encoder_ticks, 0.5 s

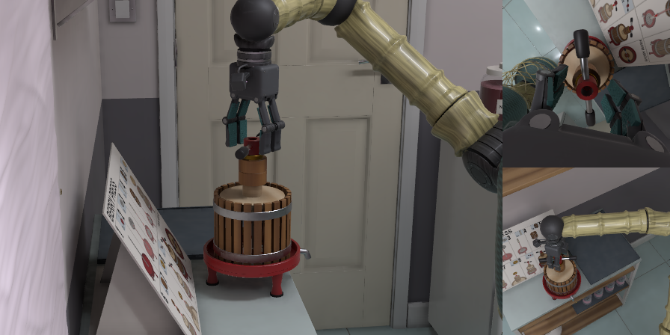R joints 146 43 52 103 128 88 21, 667 -231 288, 1 0 -100, 41 -91 0, 70. Torso joints 423. Camera 1325 1150 685, -41 -87 -28, -90 43 1
3713,2539,2644,3222,3501,3049,2292,70,423

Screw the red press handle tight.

3745,2536,2657,3201,3517,3079,2287,100,423
